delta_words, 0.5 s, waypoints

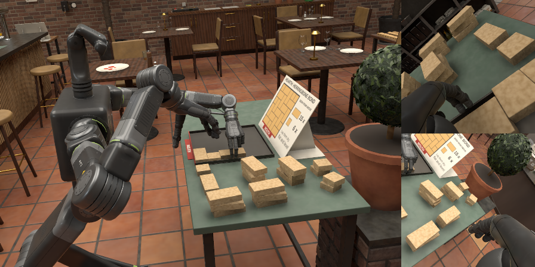R -49 434 949, 0 100 0, 85 0 52, 96, tips 15 -12 123, 21 106 124, 4 106 125, -13 107 122, -28 104 102. L 90 751 1473, 1 100 -7, -12 7 99, 65, tips 15 -6 125, 24 -86 126, 7 -86 126, -10 -40 63, -22 -40 57. Base. Camera 783, -3 41 91, 100 7 0

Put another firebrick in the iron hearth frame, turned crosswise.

R right 0 tipaway 0 L right 2 near 18 tipaway 1 close 4t500495499i500501500m500501500r500500503l500500501 B500500500
